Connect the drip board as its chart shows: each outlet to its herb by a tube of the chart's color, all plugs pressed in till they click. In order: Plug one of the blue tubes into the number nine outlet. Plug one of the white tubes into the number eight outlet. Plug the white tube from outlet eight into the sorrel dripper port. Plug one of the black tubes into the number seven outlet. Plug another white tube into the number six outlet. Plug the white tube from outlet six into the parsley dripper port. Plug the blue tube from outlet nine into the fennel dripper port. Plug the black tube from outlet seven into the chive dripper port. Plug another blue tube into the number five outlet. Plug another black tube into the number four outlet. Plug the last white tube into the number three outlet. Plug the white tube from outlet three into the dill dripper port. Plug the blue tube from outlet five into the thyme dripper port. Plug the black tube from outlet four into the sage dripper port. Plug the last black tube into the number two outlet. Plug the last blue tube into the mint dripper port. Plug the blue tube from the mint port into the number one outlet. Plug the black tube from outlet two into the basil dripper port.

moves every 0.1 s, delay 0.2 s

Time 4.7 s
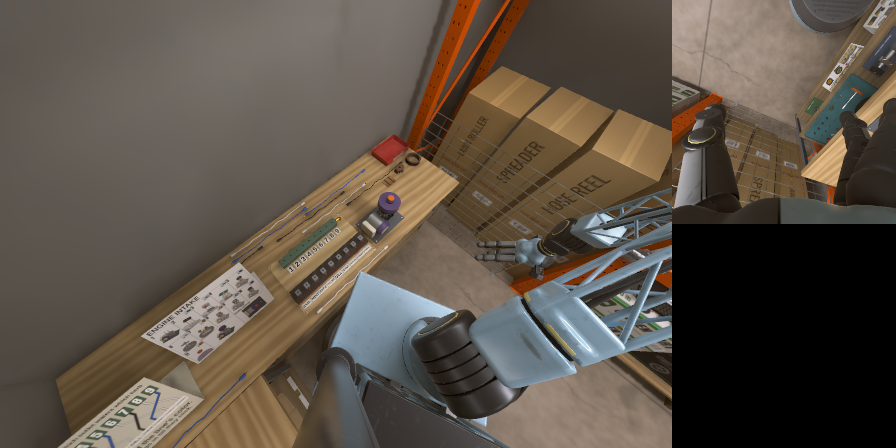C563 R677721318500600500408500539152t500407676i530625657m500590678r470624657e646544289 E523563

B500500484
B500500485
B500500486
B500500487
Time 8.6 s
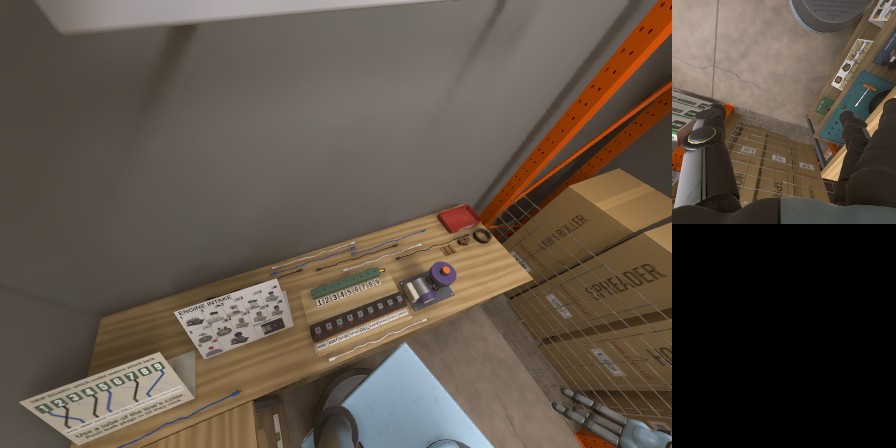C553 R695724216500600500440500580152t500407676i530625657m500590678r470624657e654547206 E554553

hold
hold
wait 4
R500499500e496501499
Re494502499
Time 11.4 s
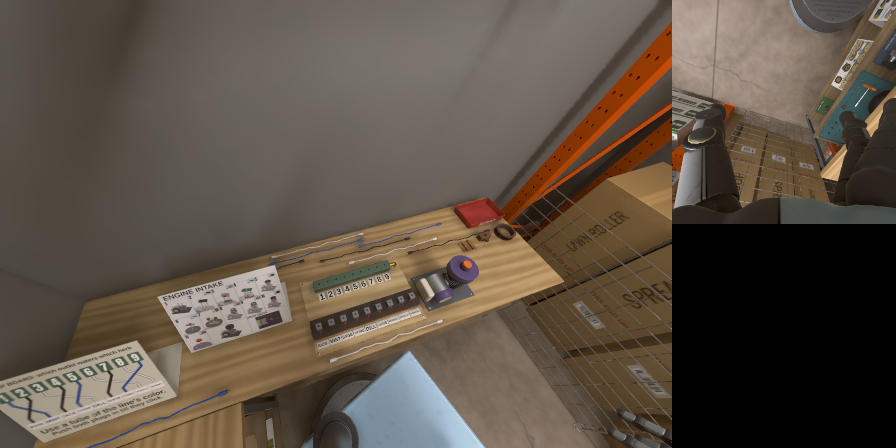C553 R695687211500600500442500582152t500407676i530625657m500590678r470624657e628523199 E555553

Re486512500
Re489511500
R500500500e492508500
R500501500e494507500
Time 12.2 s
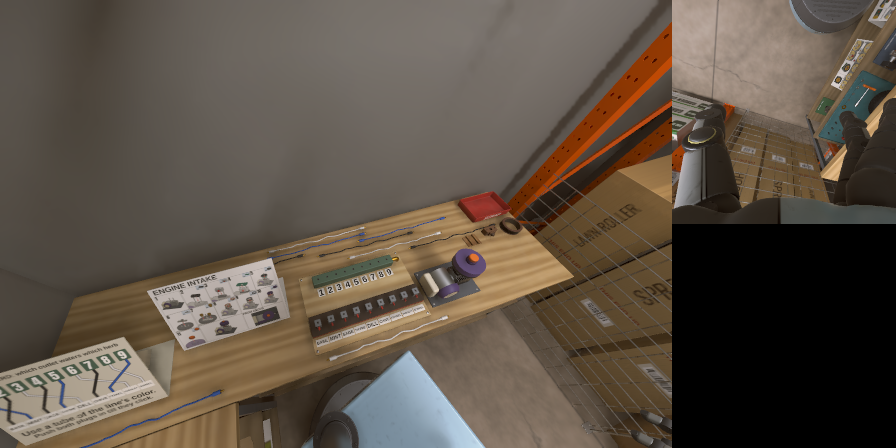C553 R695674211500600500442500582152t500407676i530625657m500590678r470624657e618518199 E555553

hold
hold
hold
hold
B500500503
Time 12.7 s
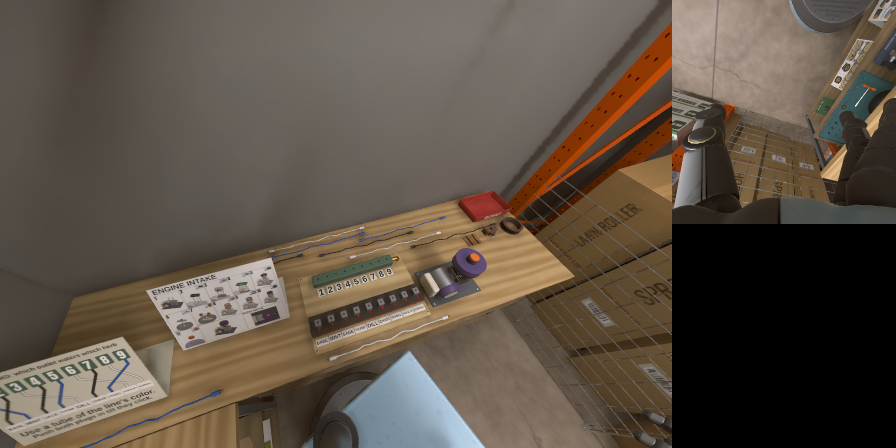C553 R695673211500600500442500582152t500407676i530625657m500590678r470624657e618518199 E555553

B500500508
B500500514
B500500519
B500500524
R500500501 B500500529
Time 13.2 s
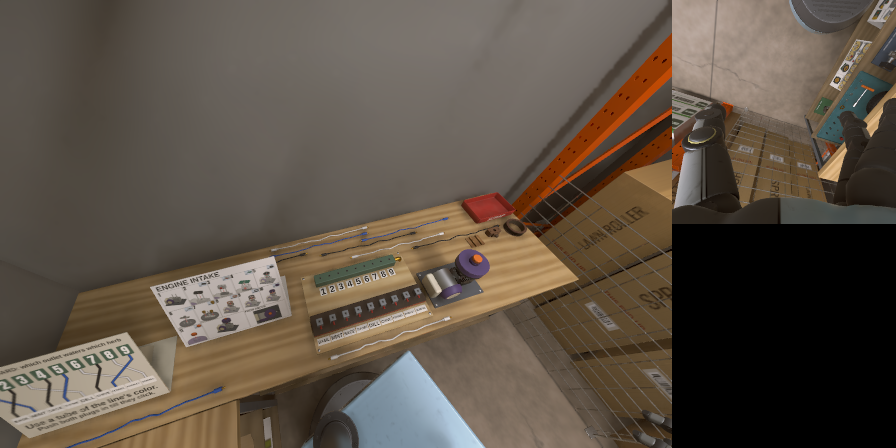C553 R695673211500600500442500582152t500407676i530625657m500590678r470624657e618518199 E555553

B500500534
R500500501 B500500538
B500500542
B500500547
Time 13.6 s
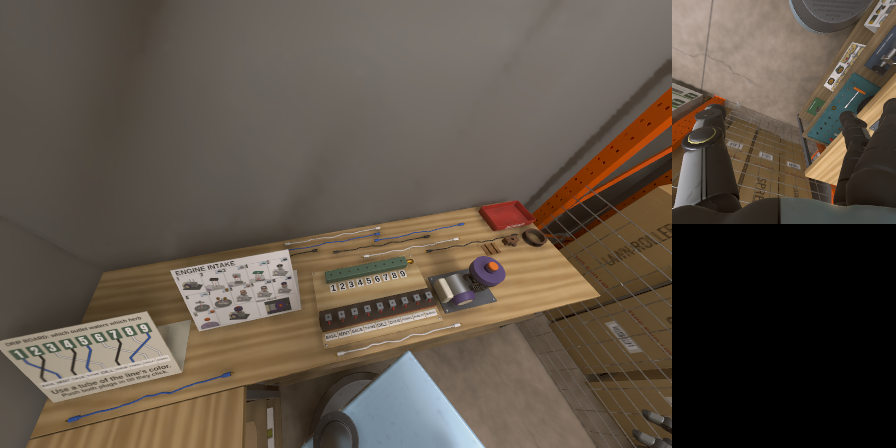C553 R695673212500600500442500582152t500407676i530625657m500590678r470624657e618518199 E555553

B500500551
B500500555
B500500559
R500500501 B500500562
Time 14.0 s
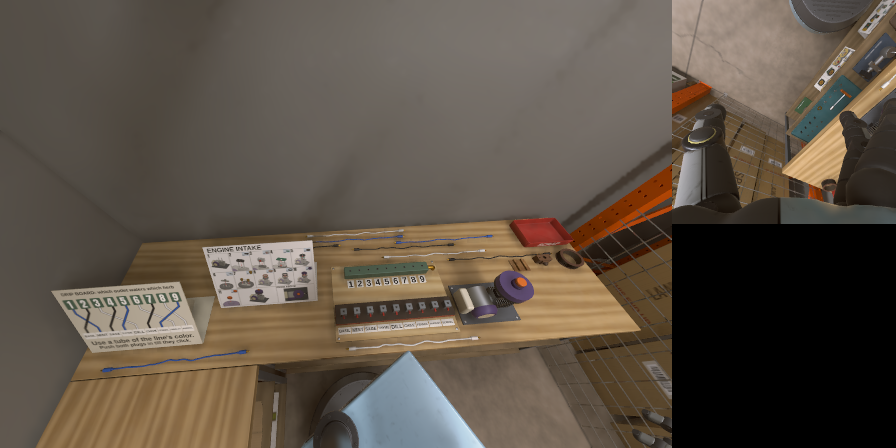C553 R695673212500600500442500582152t500407676i530625657m500590678r470624657e618518199 E555553

B500500565
B500500569
B500500572
B500500573
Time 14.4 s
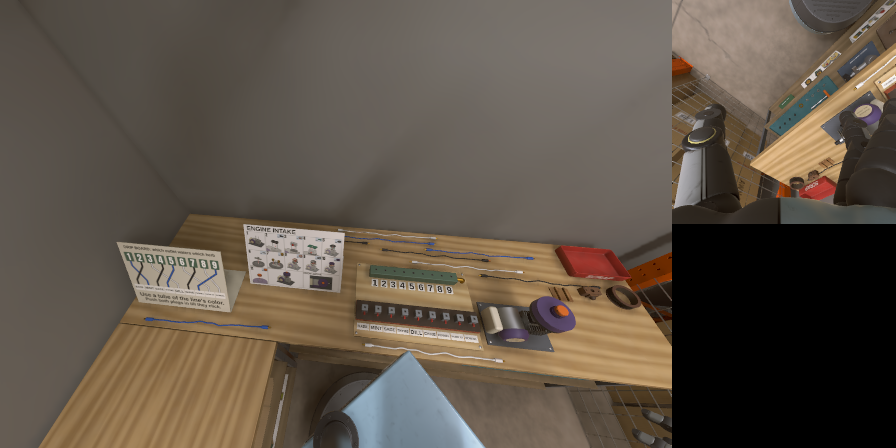C553 R695673212500600500442500582152t500407676i530625657m500590678r470624657e618518199 E555553

B500500575
B500500577
B500500579
B500500580
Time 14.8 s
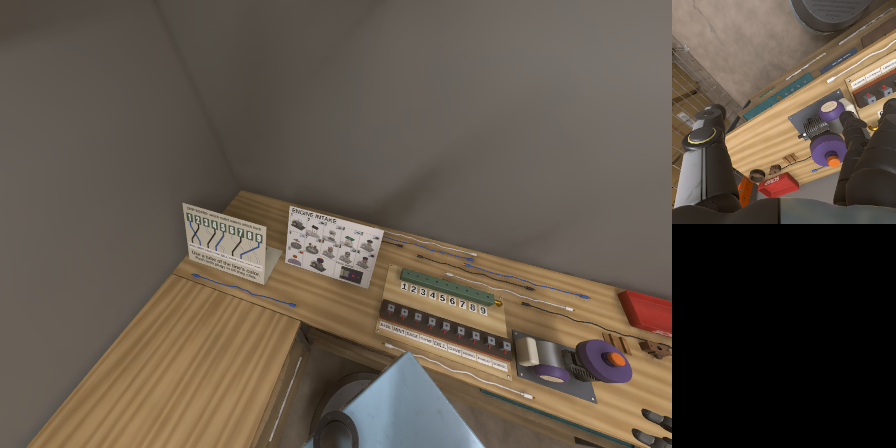C553 R695674212500600500442500582152t500407676i530625657m500590678r470624657e618518199 E555553

B500500581
B500500582
B500500582
B500500581
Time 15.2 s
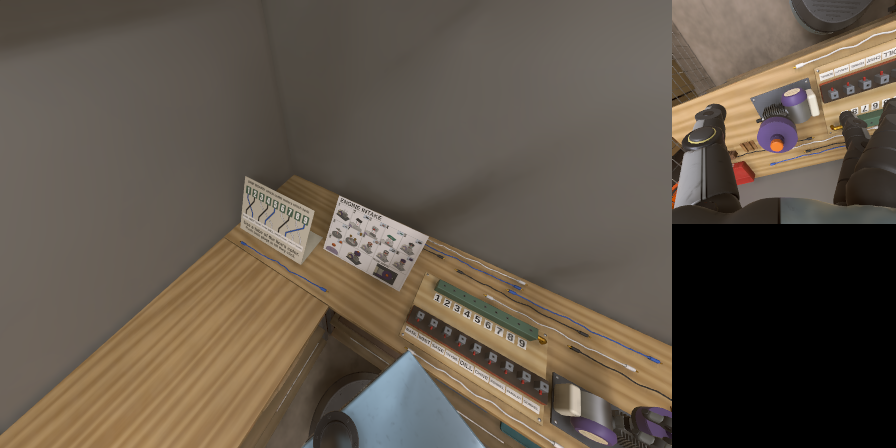C553 R695674212500600500442500582152t500407676i530625657m500590678r470624657e618518199 E555553

B500500581
B500500580
B500500579
B500500577
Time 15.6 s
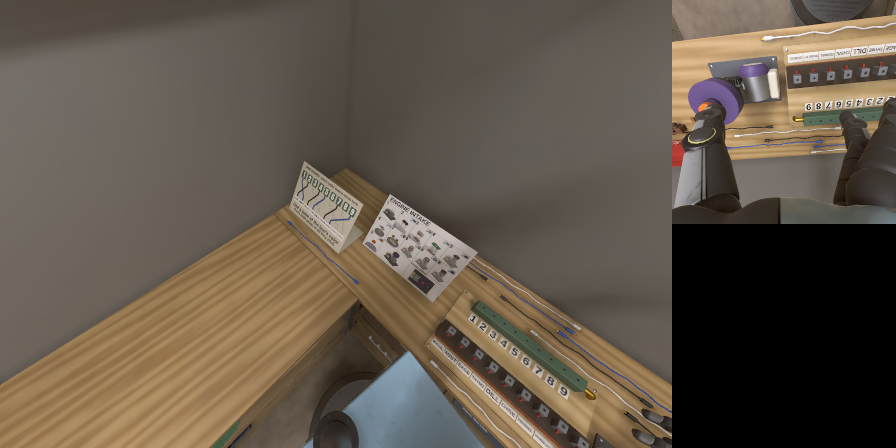C553 R695674212500600500442500582152t500407676i530625657m500590678r470624657e618518199 E555553

B500500575
B500500573
B500500572
B500500569
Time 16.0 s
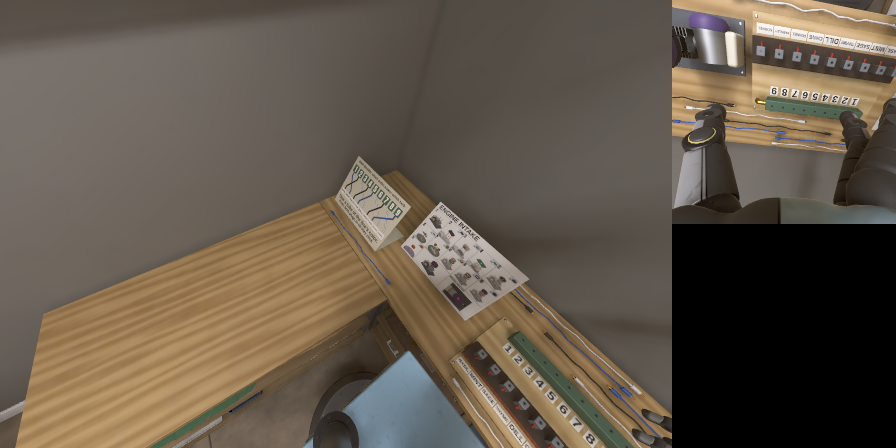C553 R695673212500600500442500582152t500407676i530625657m500590678r470624657e618518199 E555553

B500500565
B500500562
B500500559
B500500555
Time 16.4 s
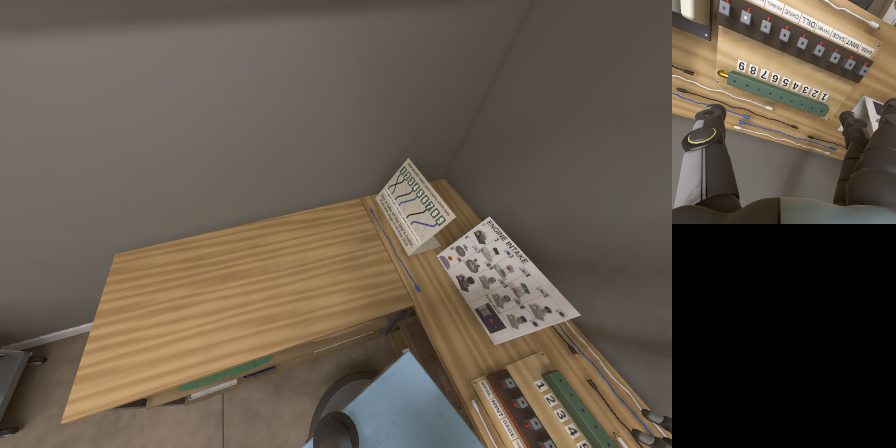C553 R695673212500600500442500582152t500407676i530625657m500590678r470624657e618518199 E555553

B500500551
B500500547
B500500543
R500500499 B500500538
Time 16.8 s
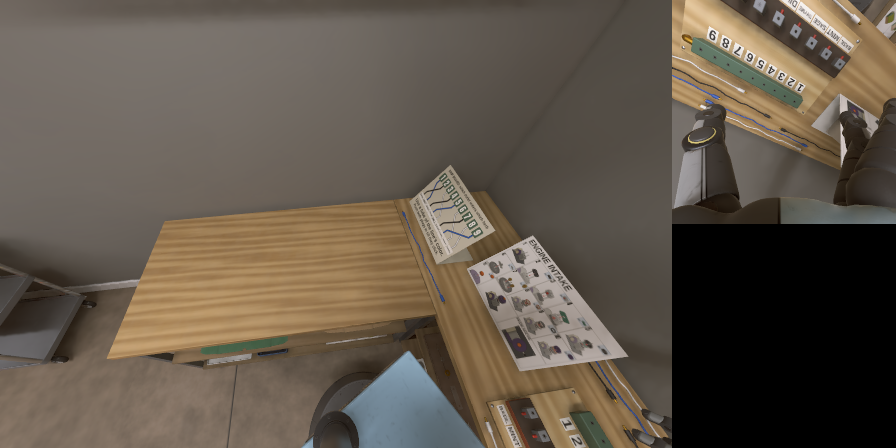C553 R695673212500600500442500582152t500407676i530625657m500590678r470624657e618518199 E555553

B500500533
B500500528
B500500524
B500500519
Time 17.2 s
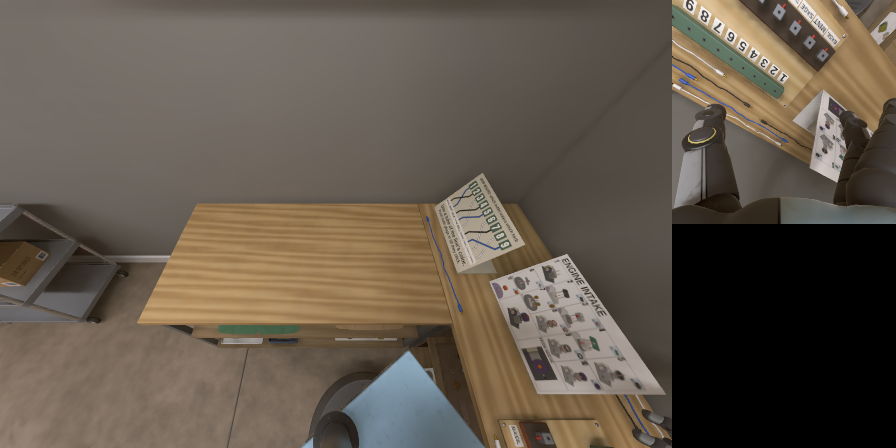C553 R695673212500600500442500582152t500407676i530625657m500590678r470624657e618518199 E555553

B500500513
R500500499 B500500508
B499500504
B491500501
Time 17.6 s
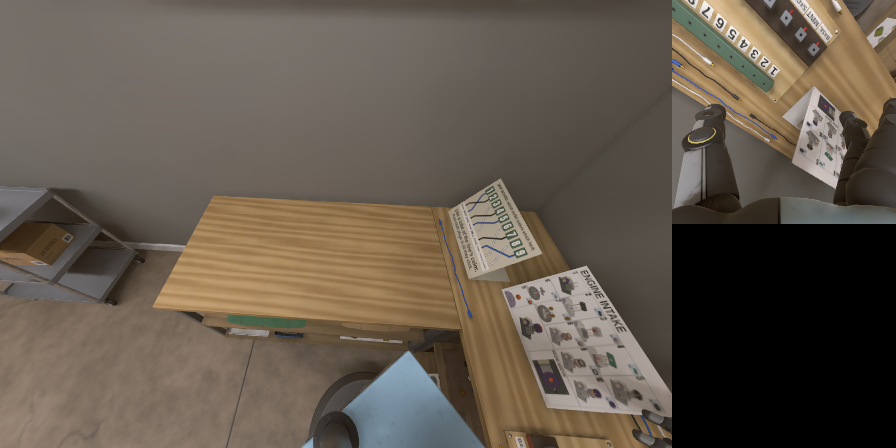C553 R695673212500600500443500582152t500407676i530625657m500590678r470624657e618518199 E555553

B478500499
B463500499
B452500499
R498499499 B446500499
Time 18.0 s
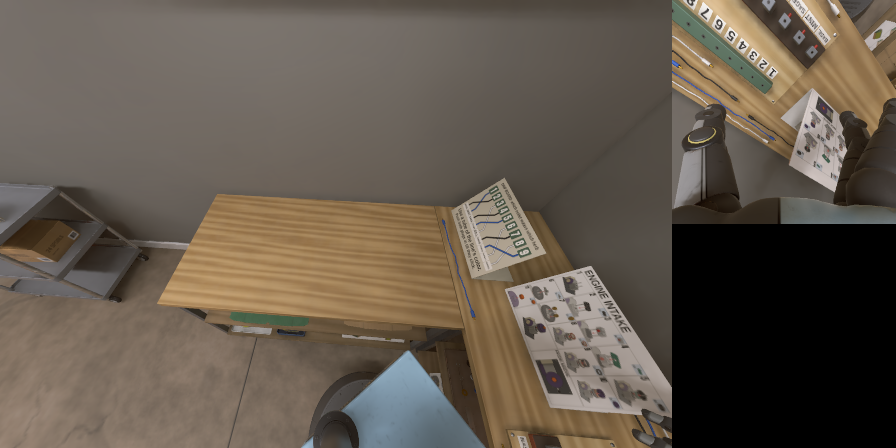C553 R694674212499600500442500582152t500407676i530625657m500590678r470624657e617518199 E555553

B446500499
B450500499
B460500499
B474500500
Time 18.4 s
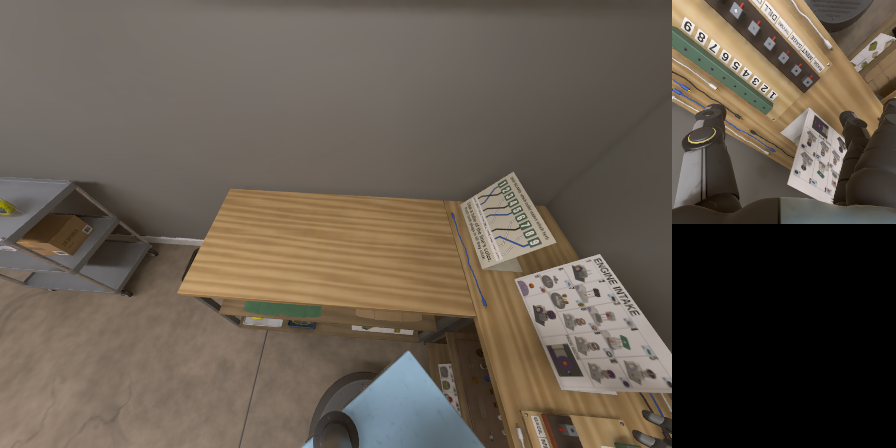C553 R695673211500600500443500582152t500407676i530625657m500590678r470624657e618518199 E555553

B489500499
B499500494
B502500486
B503500477
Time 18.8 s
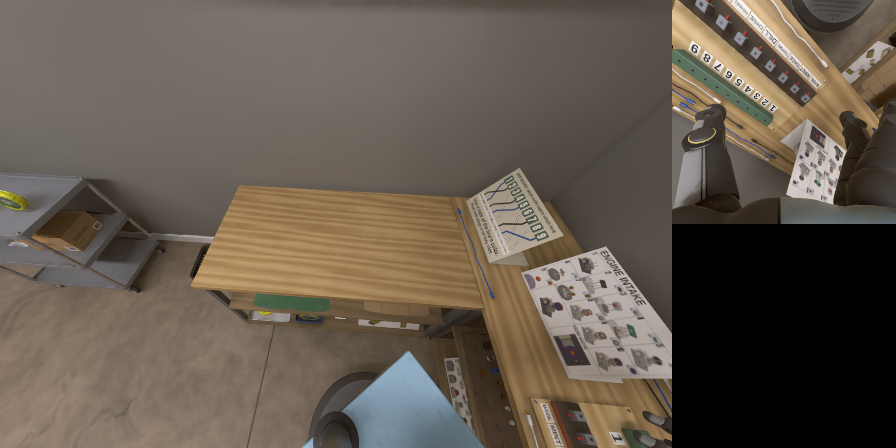C553 R695673211500600500443500582152t500407676i530625657m500590678r470624657e618518199 E555553

B504500467
R501500499 B505500458
B506500450
B507500443
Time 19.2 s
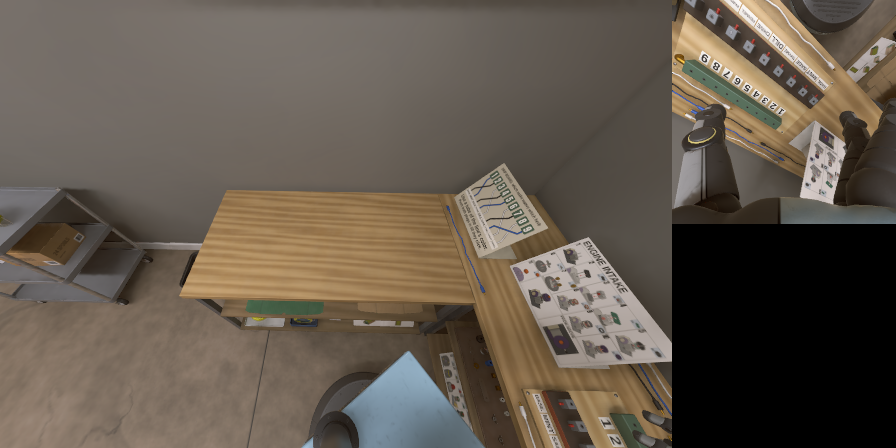C553 R695673211500600500443500582152t500407676i530625657m500590678r470624657e618518199 E555553

R499500499 B507500437
B508500432
R500500499 B508500429
B509500426
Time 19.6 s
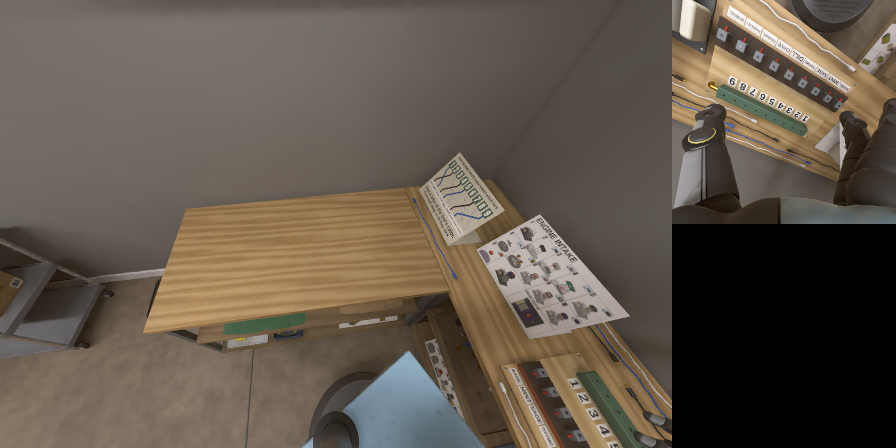C553 R695674211500600500443500582152t500407676i530625657m500590678r470624657e618518199 E555553

B509500424
B509500423
B508500424
B508500426
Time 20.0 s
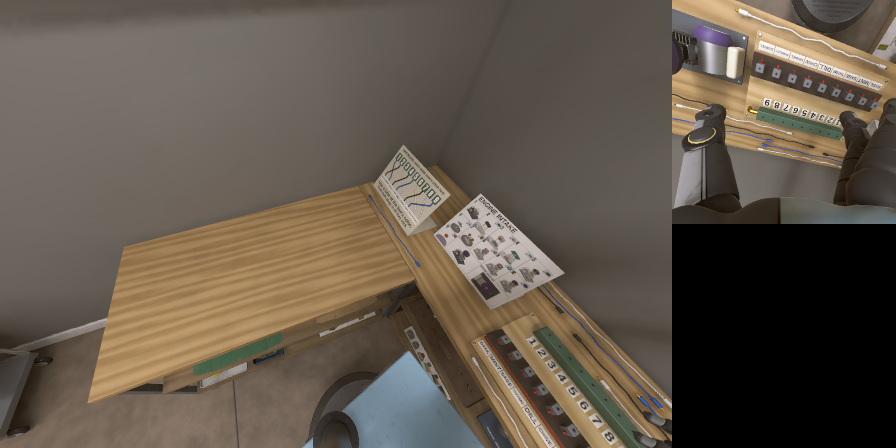C553 R695674211500600500443500582152t500407676i530625657m500590678r470624657e618518198 E555553

B508500430
B508500435
B507500440
B506500447
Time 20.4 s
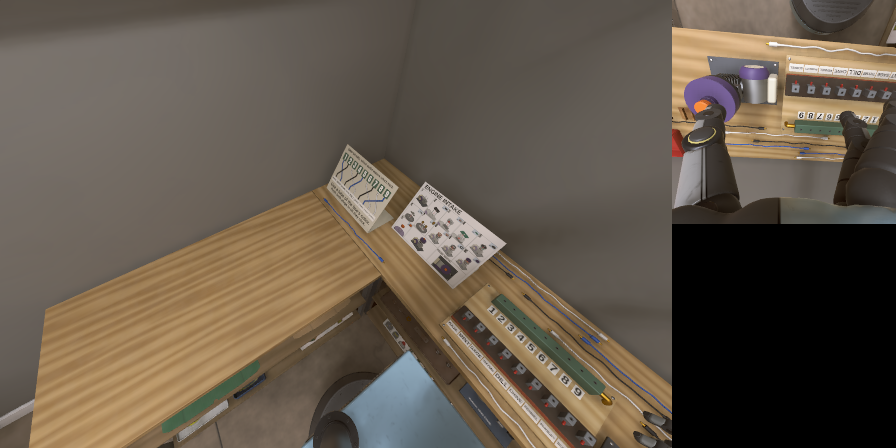C553 R695674211500600500442500582152t500407676i530625657m500590678r470624657e618518197 E555553

B505500455
B505500463
R500500501 B504500472
R500500502 B502500481
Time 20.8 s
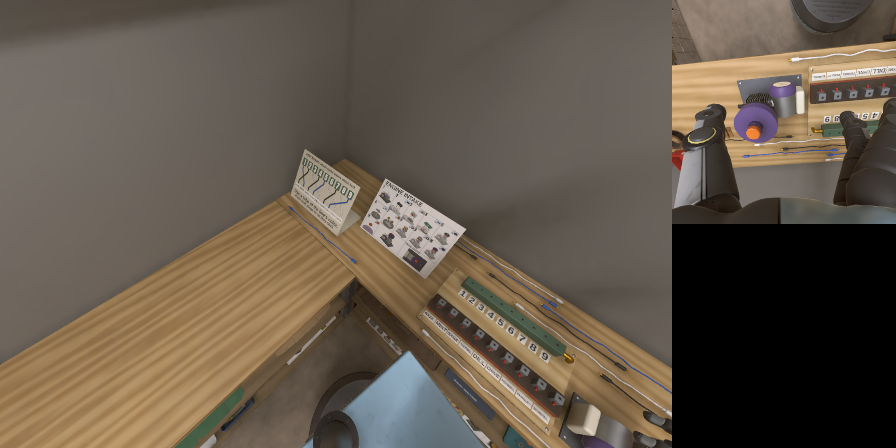C553 R695674211500600500442499582152t500407676i530625657m500590678r470624657e618518199 E555553

B501500491
R499499501
hold
hold
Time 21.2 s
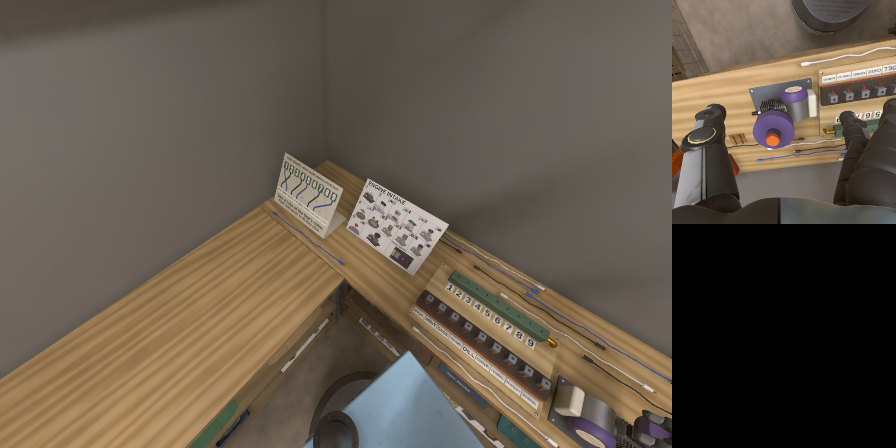C553 R695674211500600500442500582152t500407676i530625657m500590678r470624657e618518199 E555553

hold
B500500500 E496500
E478500
E448500
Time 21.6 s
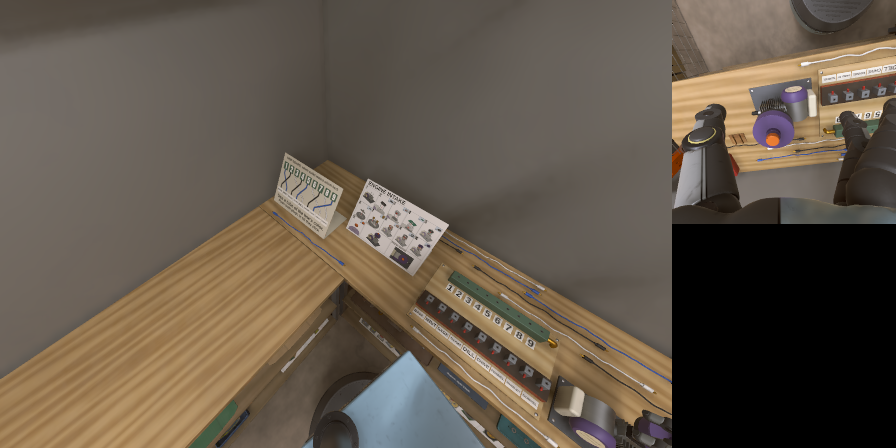C553 R695673211500600500442500582152t500407676i530625657m500590678r470624657e618518199 E555553

E414500
E386500
E370500
E369500
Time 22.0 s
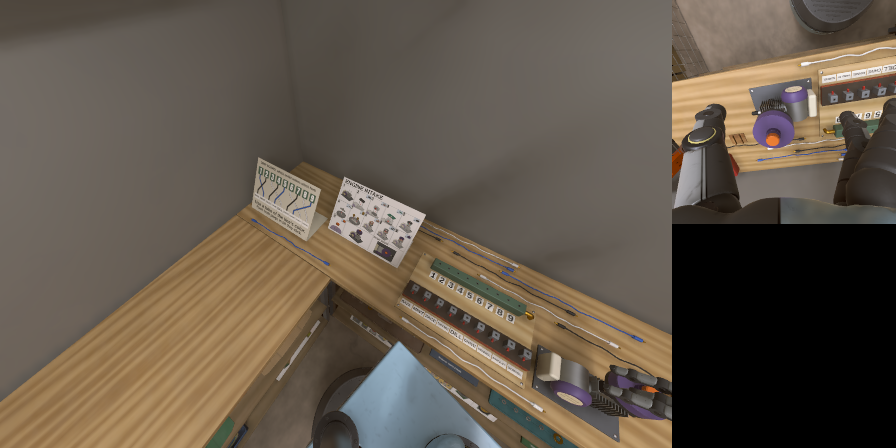C553 R695673246500600500429500570152t500407676i530625657m500590678r470624657e622518220 E545553

E384500
E412500
E448500
hold
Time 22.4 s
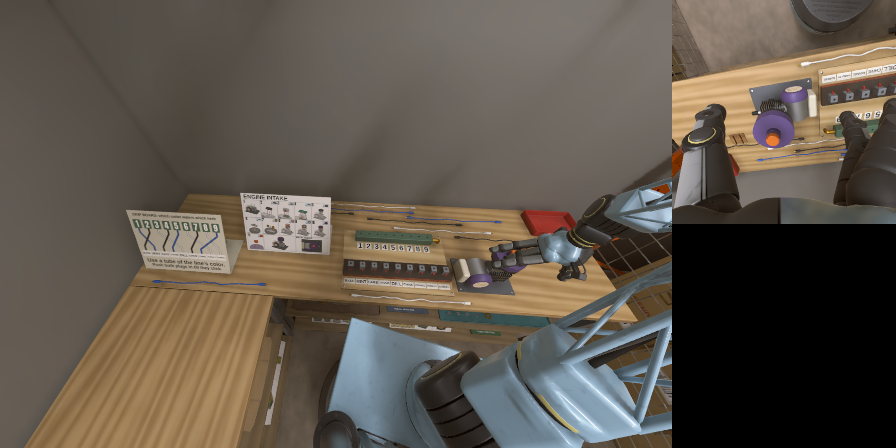C553 R660673344500600500403500523152t500407676i530625657m500590678r470624657e611518284 E513553

hold
hold
hold
hold
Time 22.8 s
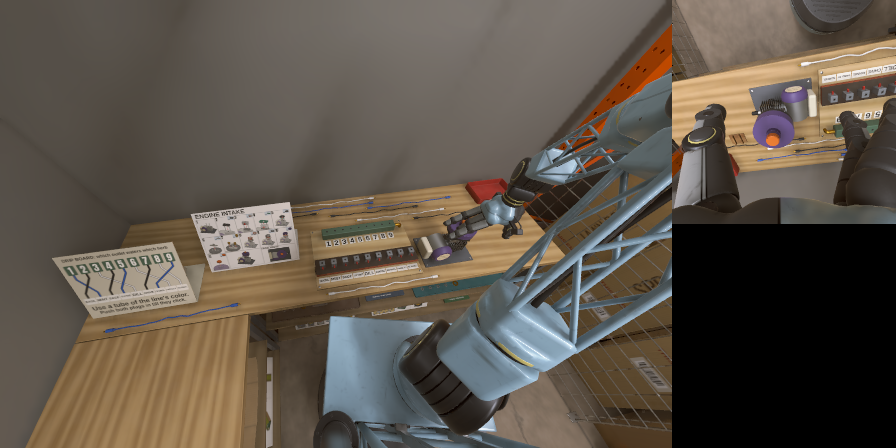C553 R638673371500600500400500505152t500407676i530625657m500590678r470624657e601518302 E503553

hold
R503496511501502495500t500502500m500498500
R506493522503505490500t500505500m500495500
R506491528504507486500t500508500m500492500e479497513
R506491529505508483500t500510500m500490500e478498513
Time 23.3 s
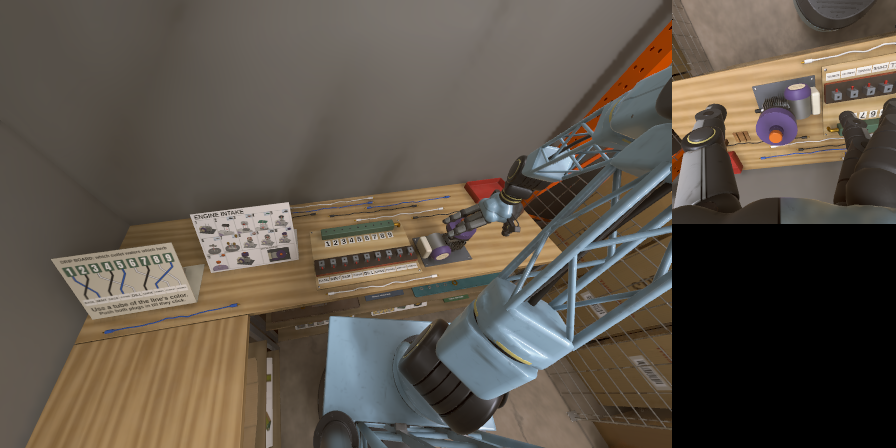C553 R639672374504600501400504507152t500409676i530625657m500589678r470625657e599518304 E503553

R506491527506508482500t500510500m500490500e478499514
R505493523506507483500t500509499m500490499e478499514
R504493521506507484500t500507499m500490499e478500515
R504494520507507485500t500506500m500490500e478502516
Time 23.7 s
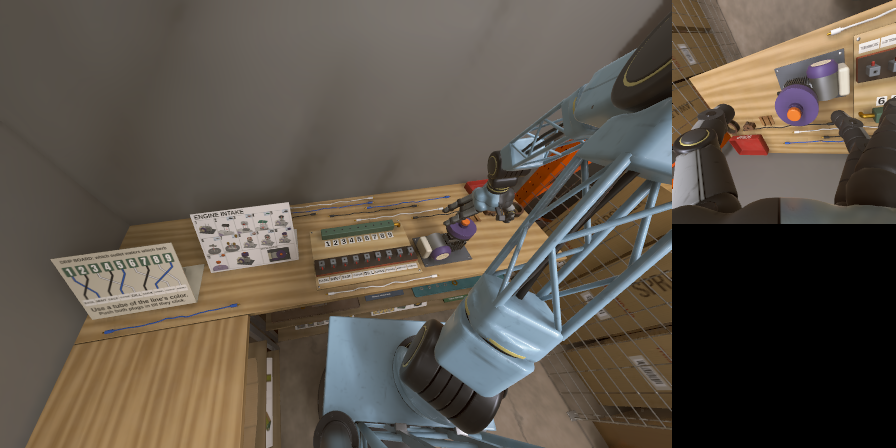C553 R642669386528596507405526520132t500420677i530625657m500576679r470625657e591517309 E503553

R504494519507506485500t500506500m500489500e479503517
R503495518507506485500t500507500m500489500e479504518
R504496517508506485500t500508500m500488500
R504496518508505485500t500509500m500489500
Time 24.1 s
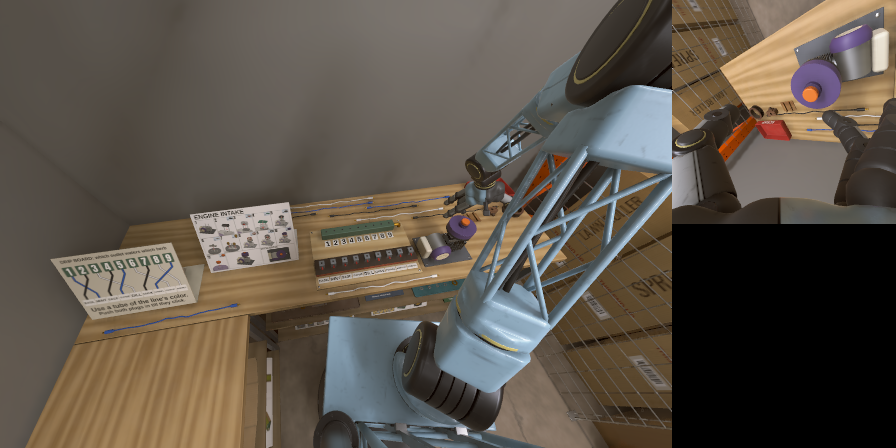C553 R644666394548587511415543532112t500428676i530625657m500563678r470625657e583518316 E503553

R503496519508505484500t500509500m500489500
R504496519510506483500t500509500m500489495
R504497520511506482500t500509499m500488489
R504498521511505482500t500509499m500489485
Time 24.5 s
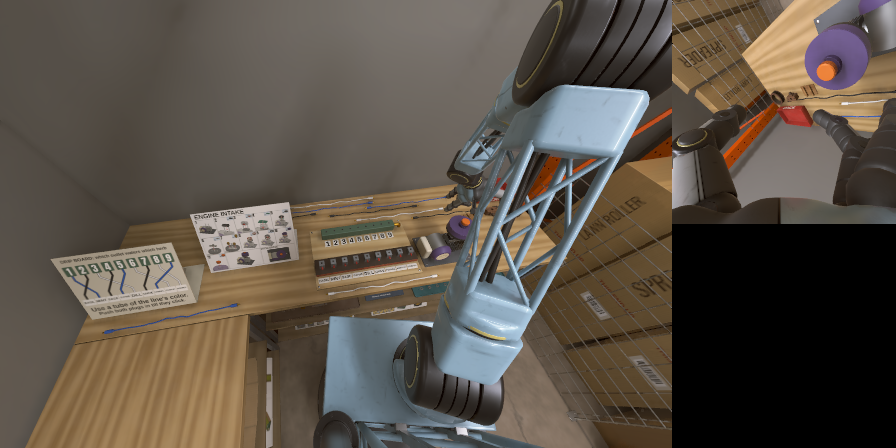C553 R647665402567573516429555545089t500437676i530625657m500549678r470625657e573521325 E503553

R504499522512504482500t500509500m500490487
R505501522513504481500t500509498m500491492
R505502524513504484500t500511493m500491497
R507503528513502493500t500512488m500497500e501521522
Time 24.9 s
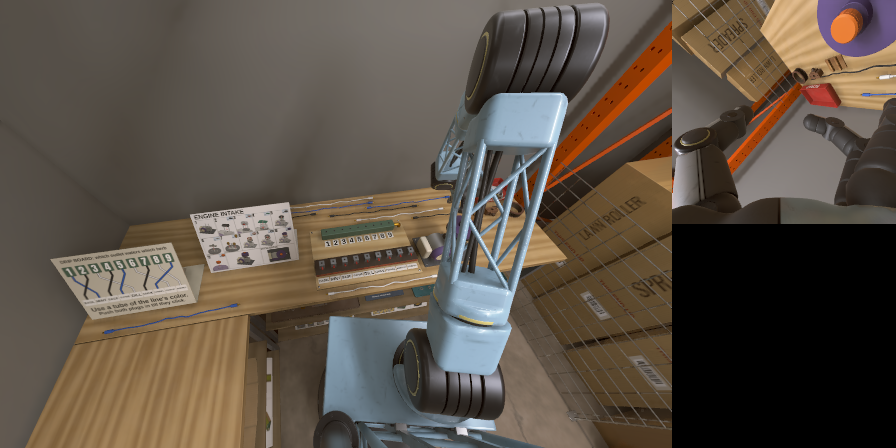C553 R649664411584551520448561560064t500447676i530625657m500534662r470625657e565529338 E503553

R509503529513500504500t500511484m500496500e519507505
R512504527510498516500t500510488e529494490
R511505526508497523500t500509493e530487482
R508505525506497523500t500507498
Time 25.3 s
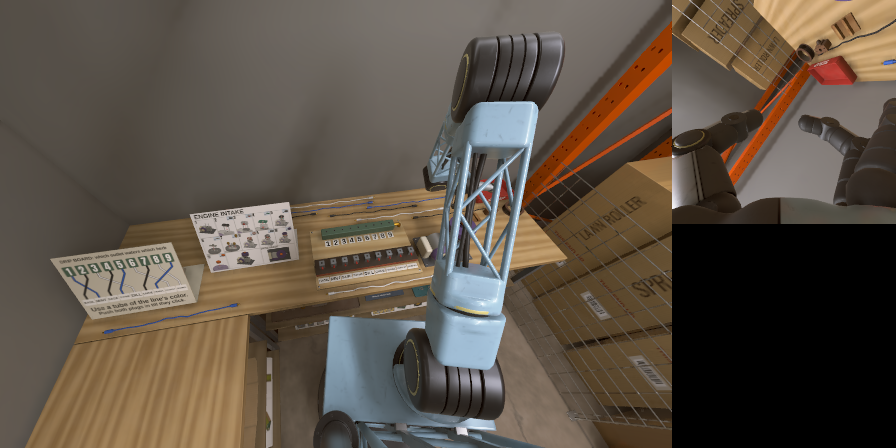C553 R652665423586544526453551572042t500462662i530625657m500528660r470625657e566538347 E503553

R507506523505497522500t500496504m500498499
R508508521504498521500t500499503i500496504m500491496r500496503
R508509519504498519500t500503500i500500501m500500501r500501500
R508510520503498519500m500502501r500501499
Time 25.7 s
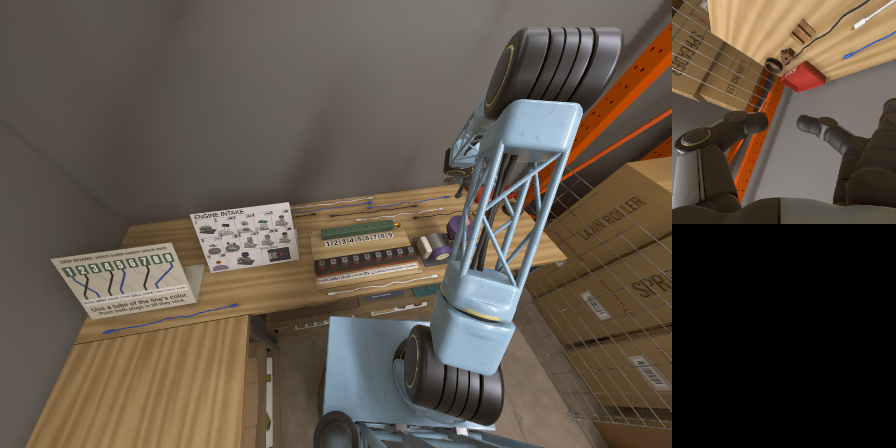C553 R656669433567567532438527574036t500467659i530625657m500526660r470624657e577535342 E503553

R507512520502499518500
R508514520502500517500i500501499e545514495
R507516520502500516500e546518495
R506517522502499515500t500501500e547523497
